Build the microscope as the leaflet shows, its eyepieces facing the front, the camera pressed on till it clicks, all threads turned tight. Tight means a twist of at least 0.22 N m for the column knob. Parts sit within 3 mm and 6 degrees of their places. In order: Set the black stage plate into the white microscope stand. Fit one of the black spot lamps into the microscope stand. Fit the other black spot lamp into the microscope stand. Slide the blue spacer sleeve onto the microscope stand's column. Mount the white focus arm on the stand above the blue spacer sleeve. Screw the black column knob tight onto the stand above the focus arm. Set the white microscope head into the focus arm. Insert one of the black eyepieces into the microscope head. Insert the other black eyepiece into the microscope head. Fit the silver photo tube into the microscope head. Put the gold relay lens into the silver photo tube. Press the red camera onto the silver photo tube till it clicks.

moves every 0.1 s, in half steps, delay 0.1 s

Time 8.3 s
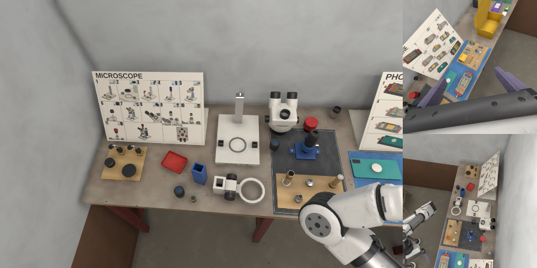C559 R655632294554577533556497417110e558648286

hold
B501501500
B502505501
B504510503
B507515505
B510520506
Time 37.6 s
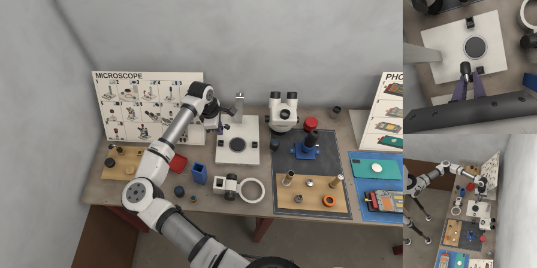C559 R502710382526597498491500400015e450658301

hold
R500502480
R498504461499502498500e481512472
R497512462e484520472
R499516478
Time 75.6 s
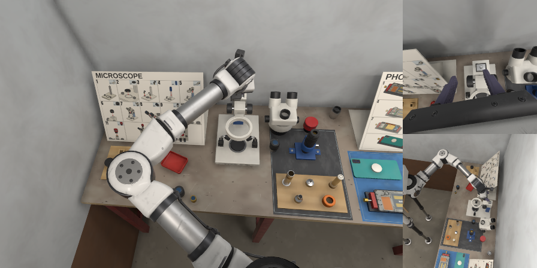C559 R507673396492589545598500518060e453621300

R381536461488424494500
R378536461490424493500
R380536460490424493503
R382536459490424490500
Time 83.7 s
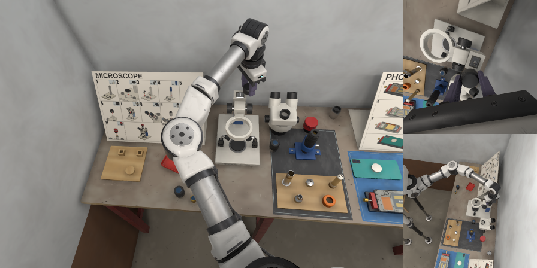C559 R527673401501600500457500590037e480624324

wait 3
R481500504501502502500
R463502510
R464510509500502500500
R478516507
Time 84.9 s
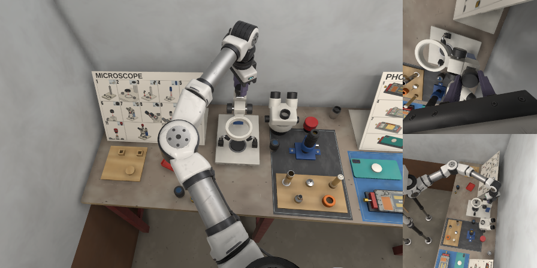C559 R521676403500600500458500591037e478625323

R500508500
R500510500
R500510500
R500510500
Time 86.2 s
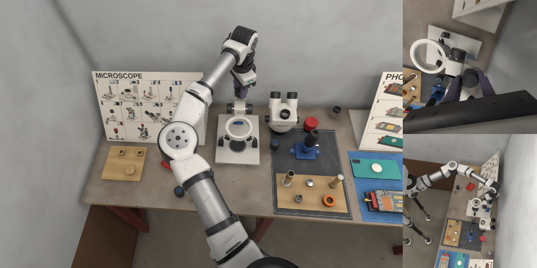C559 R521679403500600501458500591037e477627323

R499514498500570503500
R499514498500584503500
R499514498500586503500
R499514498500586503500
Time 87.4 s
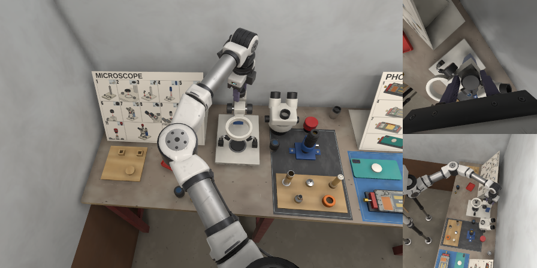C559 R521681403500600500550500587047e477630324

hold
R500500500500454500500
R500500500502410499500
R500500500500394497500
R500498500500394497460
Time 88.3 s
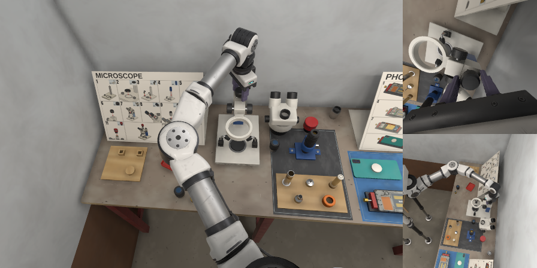C559 R521681403500600500441499581038e477626323

R502500499500540500490
R502500499500584500490
R502500499498606501490e498514501
R502500499498610501500
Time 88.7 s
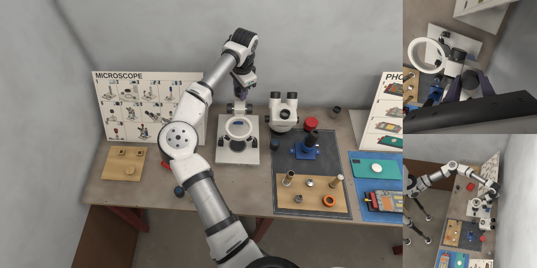C559 R521681403500600501473499596037e477628323

R502500499500610503500
R500500497500602503510
R500500497498566501500
hold
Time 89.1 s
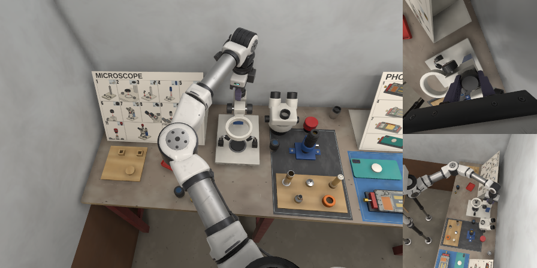C559 R521681403500600500546500589037e477630324

hold
hold
hold
R500500500500456500500
R500500500502412499500
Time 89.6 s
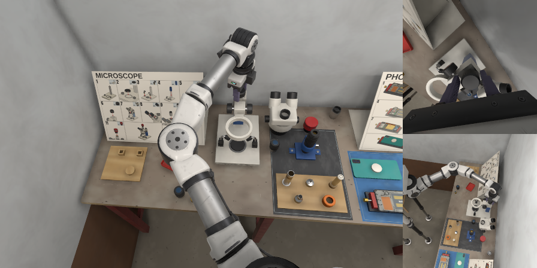C559 R521681403500600500547500588047e477629324

R500500500502394499500
R500500500500392500460
R500500500499392498460
R500500500500400497460e498502501
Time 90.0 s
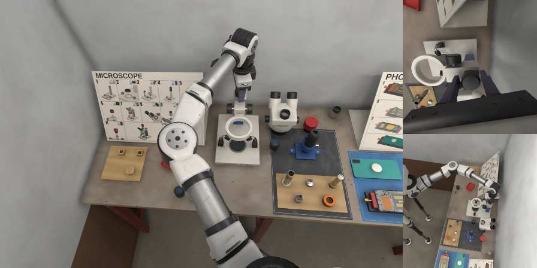C559 R521681403499600500471500596047e477627323

R500500500502436499500
R500502500500484500500
R502500499498542501490
R502500499501586502490
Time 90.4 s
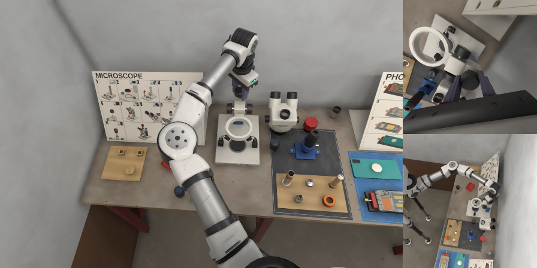C559 R520681403500600500442500581037e477628323

R502500499501604502490
R502500499500608503500
R502500499500610503500
R502500499500604503510
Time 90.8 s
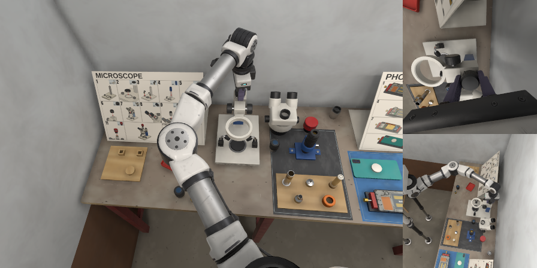C559 R520681403500600500513500599037e477629324

R502500496500566500500
R502500496500526500500
hold
hold
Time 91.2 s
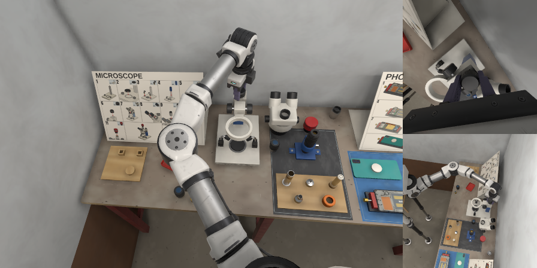C559 R521681403500600500550500586047e477630324

hold
hold
hold
R500500500500456500500
R500500500500412500500
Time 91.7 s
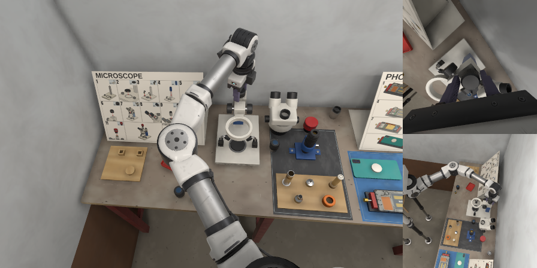C559 R521681402500600500547500588047e477630324

R500500500500394500500
R500500500500392497460
R500500500500392497460
R500500500500400500460
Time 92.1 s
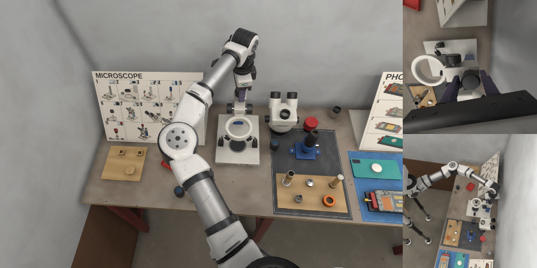C559 R521681402500600500471500596047e477628323

R500500500500436500500
R500500500500484500460
R502500499500542500490
R502500499500586500490
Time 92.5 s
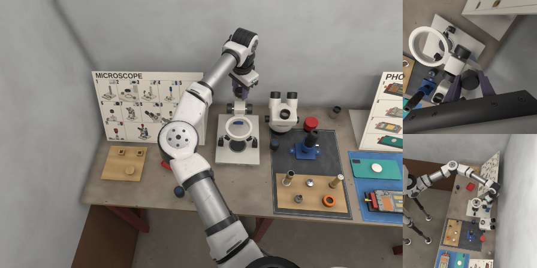C559 R521681403500600500442499582037e477627323

R502500499498604501490
R500500497498610501500
R500502497500610503500
R500500497500602503510e498514501
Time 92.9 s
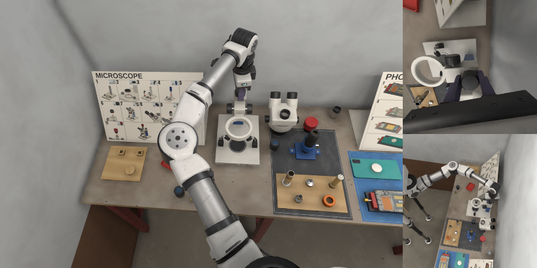C559 R521681403500600501514499599037e477629324

R500500497498566501500
hold
R500500497500506500500
hold
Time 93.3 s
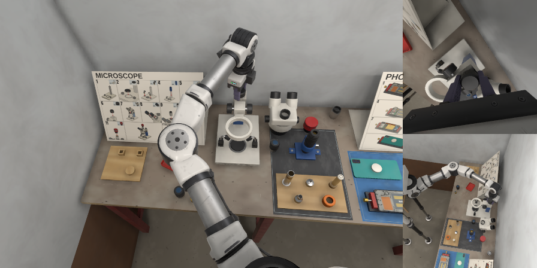C559 R521681403500600500550500587042e477630324

hold
hold
hold
R500500500500456500500
R500500500500412500500
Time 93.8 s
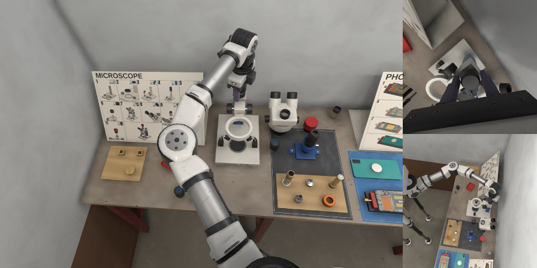C559 R521681403500600500540500592047e477630324

R500500500500394500500
R500500500500392497460
R500500500500392497460
R500500500500398500460
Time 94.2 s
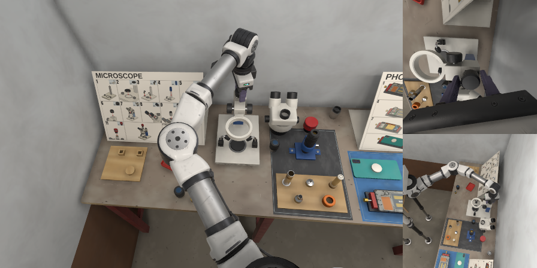C559 R521681402500600500462500593048e477628323

R501500504502436499460
R502502503502516499460
R511506504500536500466
hold
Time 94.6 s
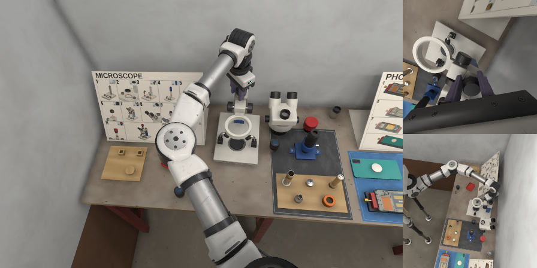C559 R518681402499600499451501587034e476627323

hold
R516504498
hold
R516504498500512497500
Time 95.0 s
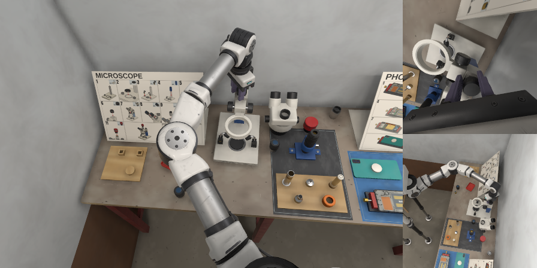C559 R518681402499600499451500587034e477627323

R516504498500518497500
R516504498500522497500
R516504495499520498500
R516504495499514498500
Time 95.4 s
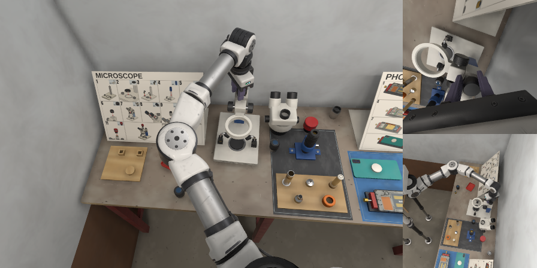C559 R518681402499600500460500592034e477627323

hold
hold
R516504495499512498500
R515504494499516498500
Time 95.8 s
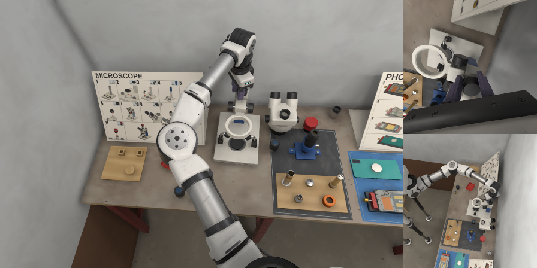C559 R519681403499600500463500593034e477627323

R515504494499516498500
R515504494499516498500
hold
R513502490
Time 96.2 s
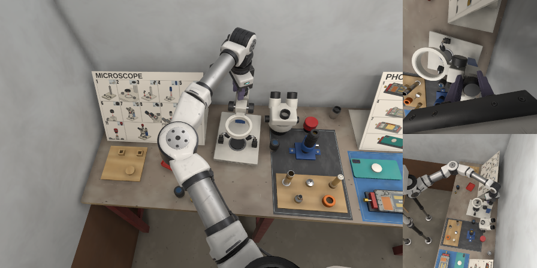C559 R519681403499600500470500595033e477628323

hold
hold
R510502490499508498500
R510502490499512498500
R510502490499514498500
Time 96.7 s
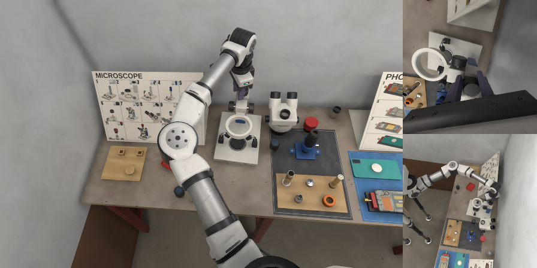C559 R519681403500600500472500596033e477628323

R510502490497514500500
hold
hold
R502498499500500500500
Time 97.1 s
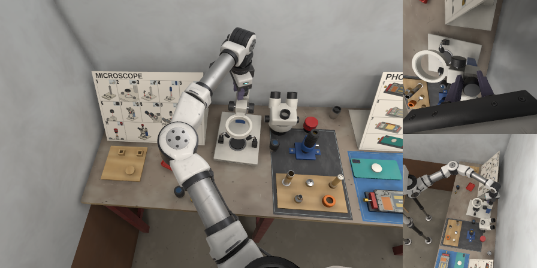C559 R519681403500600500475500597033e477628323

hold
hold
hold
R500500500500500500500
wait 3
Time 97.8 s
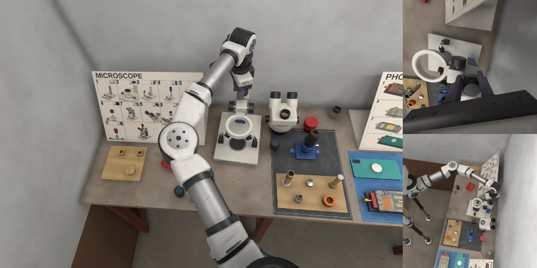C559 R519681403500600500474500597033e477628323

R500500500500500500525
hold
hold
hold
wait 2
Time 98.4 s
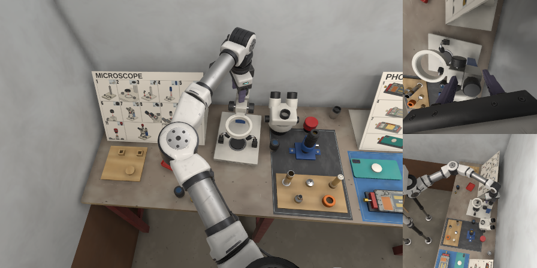C559 R519681403500600500474500597058e477628323

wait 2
R505480494500506500500
R509460488500510500500
R509458486500522500500
R508468484500536500500
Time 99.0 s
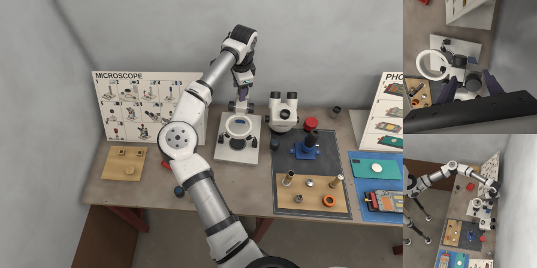C559 R520676402500600500480500598058e477625323

R507478480500554500500
R508484474498570501500
R510488470498584501500
R513488470500590500500
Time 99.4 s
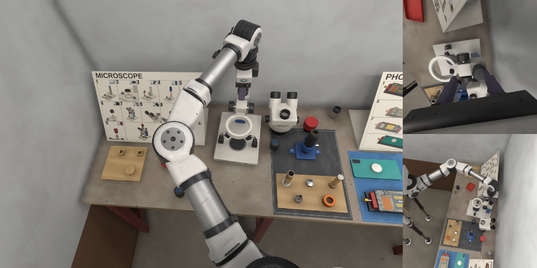C559 R522671397500600500524500597058e474624320

R508492477500594500500
R504494485498594501500
R502498493498594501500
R502500499498594501500
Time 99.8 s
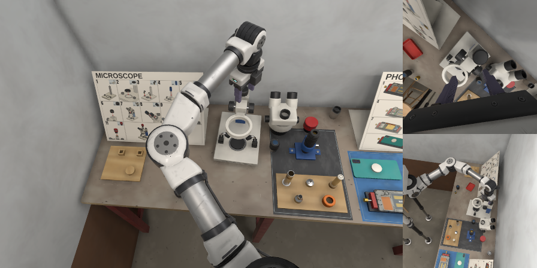C559 R523670392500600500580500559058e472625319

R500500500500596500500
R501500502500596500500
R500500503498592501500
R501500504498590501500e506516508
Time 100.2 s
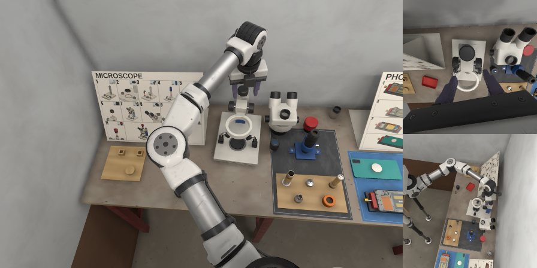C559 R524670393500600500600500493058e473626320

R501500514500582500500
R502500523500574500500
R504500529500564500500
R504502529500554500500
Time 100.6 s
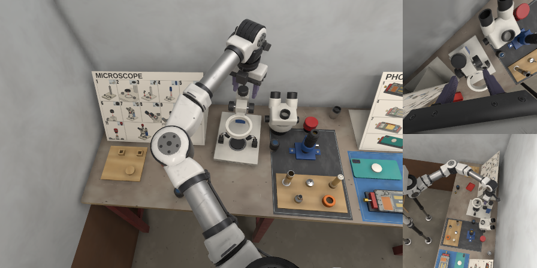C559 R524669396500600500579500439058e476629323

R500502527500544500500
R501500522500536500500
R502500516500524500500
R503500510500516500500
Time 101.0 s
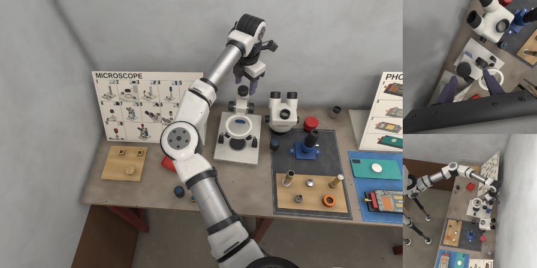C559 R525670401500600499557499417058e480629325

hold
hold
hold
hold
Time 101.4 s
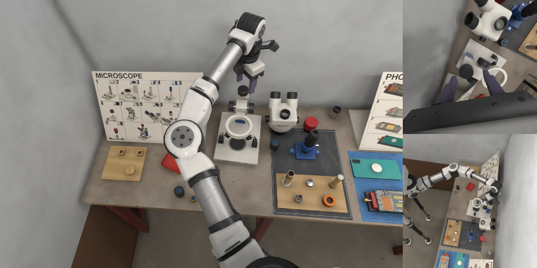C559 R525670402500600499553499415058e481629326

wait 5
R498512504501492502500
R494526509503484500495
R493536510502484499500
R493538508500488500492
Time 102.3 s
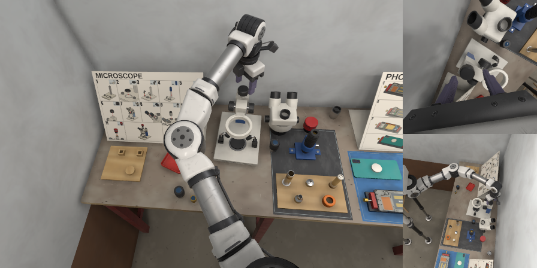C559 R524673404500600500559500419058e480631326

R497532502
R500522500
hold
R498502501
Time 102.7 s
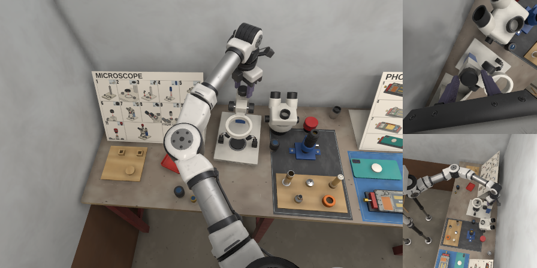C559 R524679404500600500562500421050e480634326

hold
R500500500
hold
hold
R500500500500478500460
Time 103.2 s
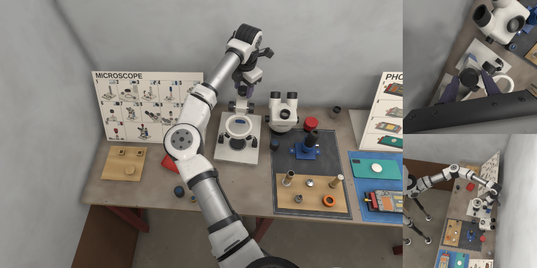C559 R523679404500600500562500421050e480634326

R500500500500460500460
R500500500500468500460
R500500500500494500500
R500500500500542500500
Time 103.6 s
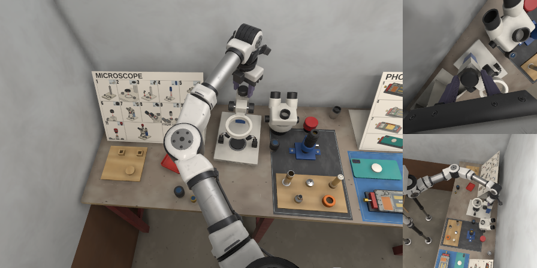C559 R523679404500600500575500434038e480633326

R500500500500584500462
R500500500501602502500
R502500499500606503500
R502500499500606503500
